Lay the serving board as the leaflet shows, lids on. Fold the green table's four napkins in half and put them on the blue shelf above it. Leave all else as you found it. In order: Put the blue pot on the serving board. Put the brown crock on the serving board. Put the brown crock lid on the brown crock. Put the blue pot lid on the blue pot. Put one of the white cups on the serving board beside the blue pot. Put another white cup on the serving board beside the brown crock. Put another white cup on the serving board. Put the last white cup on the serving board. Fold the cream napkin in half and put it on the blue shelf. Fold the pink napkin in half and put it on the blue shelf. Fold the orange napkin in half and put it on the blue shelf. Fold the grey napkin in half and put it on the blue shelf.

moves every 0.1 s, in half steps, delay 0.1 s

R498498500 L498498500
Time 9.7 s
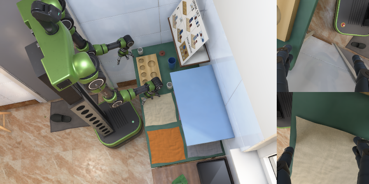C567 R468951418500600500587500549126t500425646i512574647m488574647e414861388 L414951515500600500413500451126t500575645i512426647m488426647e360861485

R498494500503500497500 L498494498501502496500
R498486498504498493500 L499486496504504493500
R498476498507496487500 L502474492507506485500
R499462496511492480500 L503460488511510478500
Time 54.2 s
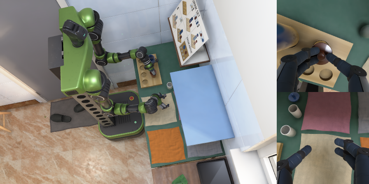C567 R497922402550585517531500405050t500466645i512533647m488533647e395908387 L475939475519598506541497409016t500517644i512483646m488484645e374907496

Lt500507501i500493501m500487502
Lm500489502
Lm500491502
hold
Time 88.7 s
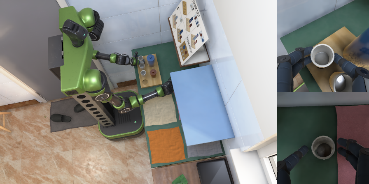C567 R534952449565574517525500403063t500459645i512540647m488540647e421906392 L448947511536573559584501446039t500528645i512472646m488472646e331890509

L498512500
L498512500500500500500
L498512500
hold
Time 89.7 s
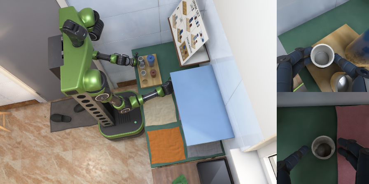C567 R534952449565574517525500403062t500460645i512540647m488539647e421906392 L448950511536573558584501446040t500528645i512472646m488471646e331890508

Rt500512500i500488500m500488500 Lt500502500i500497500m500497500
Rt500511500i500488500m500488500 Lt500503499i500496500m500496500
R498498500t500505499i500496499m500496499 Lt500505500i500496500m500496500
Rt500509498i500493498m500493498 Lt500505500i500496500
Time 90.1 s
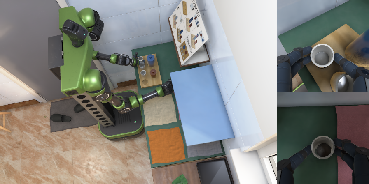C567 R534952449565574517525500403041t500471645i512529647m488529647e421906392 L448950511536573558584502446046t500531645i512468646m488468646e331890508

Rt500514496i500490497m500490497
hold
Rt500515496i500488497m500488497 Lm500499500
Rt500514496m500487497
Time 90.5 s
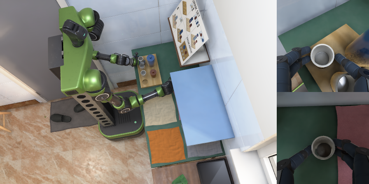C567 R533952449565574517525500403039t500472645i512528646m488529646e421906392 L448950511536573558584502446053t500535645i512466646m488466646e331890508

hold
hold
R494486499 L498494498
R488470497 L498488498
R474454496 L498478498
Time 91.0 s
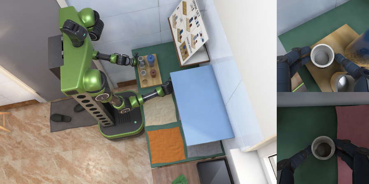C567 R533951449565574517525500403038t500473645i512528646m488528646e421906392 L448949511536573558584502446053t500535645i512465646m488465646e331890508

R458446495500498500500 L498472500
R434450494500492500500 L498466500
R413460493500488500500 L496466499500502500500
R395474491500484500500 L496466499500504498500
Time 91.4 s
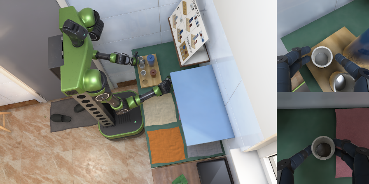C567 R527944448564575518527500404038t500473645i512528646m488528646e416907391 L448945511536573558584502446053t500535645i512465646m488465646e331889508

R385482491500482500500 L496468499500506500500
R379488490500480500500 L494472499500508500500
R377490491500480500500 L494476499500510500500
R377490491500480500500 L492482498500512500500
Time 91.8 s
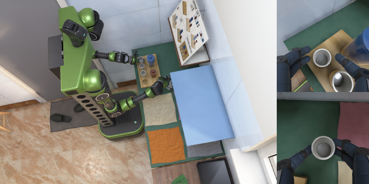C567 R510941447562574524536500407038t500473645i512528646m488528646e403908386 L447941511538573557583501444053t500535645i512465646m488465646e329888507

R377492491500480500500 L492486500500514500500
R379492492500480500500 L492488500500514500500
R380492494500480500500 L492490500498514500500
R382492505500478502500 L494490499498516500500
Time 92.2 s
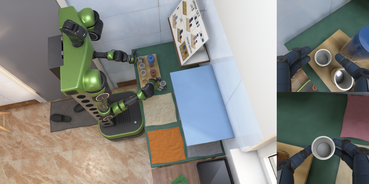C567 R491940446560574530546500411038t500473645i512528646m488528646e389907380 L446939511541573554578502438053t500535645i512465646m488465646e325886503

R385494518500478502500 L494490499498516500500
R390494535499476504500 L492490498498516500500
R393496548497476503500 L494490499500516500500
R398498555497476503500 L492492500500516500500
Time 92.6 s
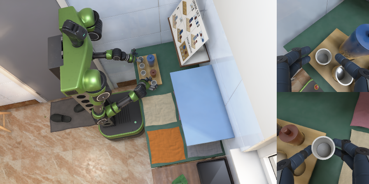C567 R473939449555575537556500417038t500473645i512528646m488528646e378904372 L445937511546574550573501432053t500535645i512465646m488465646e322884495

R403502556497478503500 L494492499500516500500
R419516550499480504500 L494492499498514500500
R439528542499484504500 L496490499498514500500
R462540531 L496492499498512500500
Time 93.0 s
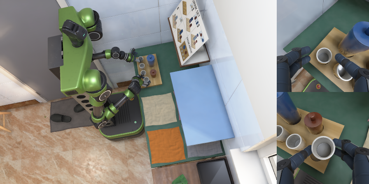C567 R459940457549577541565499424038t500473645i512528646m488528646e378902364 L444936511549574546567501426053t500535645i512465646m488465646e321882485

R481542520 L498492500
R493534511 L498496500500506498500
L500498500
hold
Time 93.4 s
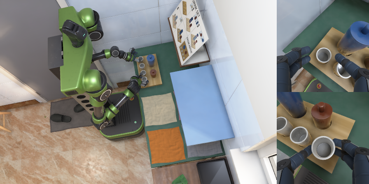C567 R455946460547577542567500426038t500473645i512528646m488528646e380902363 L444935511552574543564500423053t500535645i512465646m488465646e322881477

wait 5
R502500500
hold
hold
hold
hold
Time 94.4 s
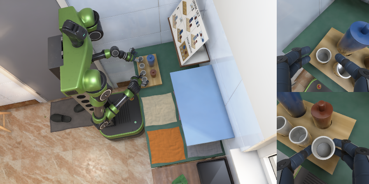C567 R456946460547577543567500426038t500473645i512528646m488528646e380902363 L444935511552574543564500423053t500535645i512465646m488465646e322881476

R500500500
R498504500498500502500
R498508500
R498510500
R500512500
R500512500
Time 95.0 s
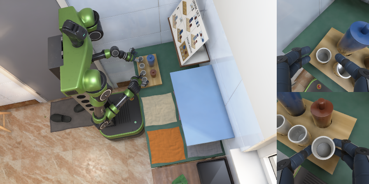C567 R455947460547578542567500426038t500473645i512528646m488528646e380902363 L444935511552574543564500423053t500535645i512465646m488465646e322881476

R500512500
R500512500
R500510500
hold
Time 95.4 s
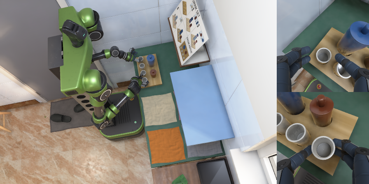C567 R455949460547578542567500426038t500473645i512528646m488528646e380902363 L444935511552574543564500423053t500535645i512465646m488465646e322881476

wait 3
Rt500511497i500491498m500491498
Rt500504499i500497499m500497499
Rt500499500i500501500m500501500
Rt500498500i500502500m500502500
Rt500497500i500503500m500503500
Rt500496500i500504500m500504500
Rt500494500i500505500m500505500
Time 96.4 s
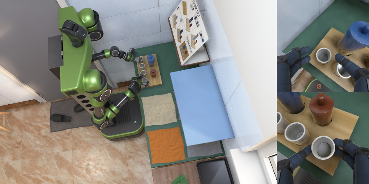C567 R455950460547578542567500426044t500470645i512531646m488531646e380903363 L444935511552574543564500423053t500535645i512465646m488465646e322881476

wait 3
Rt500499501
hold
hold
R498488498
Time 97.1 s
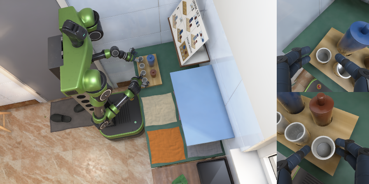C567 R455950460547578542567500426054t500464645i512535646m488535646e380903363 L444935511552574543564500423053t500535645i512465646m488465646e322881476

R497476497
R495458495
R493446494
R495444495
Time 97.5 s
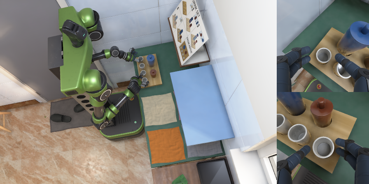C567 R455946460547578542567500426054t500464646i512535646m488535646e380902363 L444935511552574543564500423053t500535645i512465646m488465646e322881476

R495452495
R497468495
hold
hold
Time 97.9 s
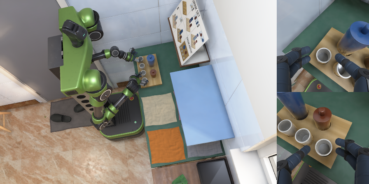C567 R454939459547578542567500426054t500464646i512535646m488535646e379902362 L444935511552574543564500423053t500535645i512465646m488465646e322881476

R500498500
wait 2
R500496500 L500496500
R500488500e500488500 L500488500e500488498
R500472500e500474500 L500474500e500474498
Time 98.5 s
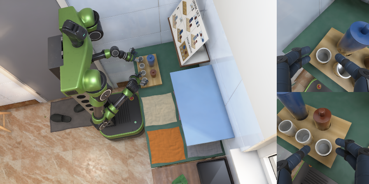C567 R454939459547578542567500426054t500464646i512535646m488535646e379902362 L444935511552574543564500423053t500535645i512465646m488465646e322881476

R500456500e500458500 L500456500e500458498
R500440500e502448500 L500442500e500448500
R500434500e502444500 L500432500e500442500
R500434500e502442500 L500434500e500442500
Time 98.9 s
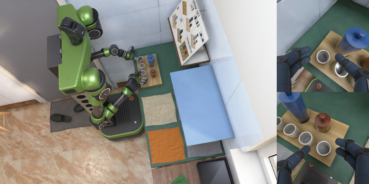C567 R454932459547578542567500426054t500464646i512535646m488535646e379897362 L444928511552574543564500423053t500535645i512465646m488465646e322876476

R500438500e500442500 L500438500e500442500
R500442500e500442500 L500442500e500442500
R500442500e500442500 L500442500e500442500
R500442500e500442500 L500442500e500442500
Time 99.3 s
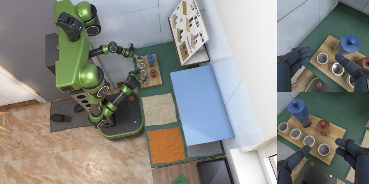C567 R454922459547578542567500426054t500464646i512535646m488535646e379888362 L444919511552574543563500423053t500535645i512465646m488465646e322867476

R500442500e500442500 L500442500e500442500
R500444500e500442500 L500442500e500442500
R500442500e500442500 L500442500e500442500
R500444500e500442500 L500444500e500442500
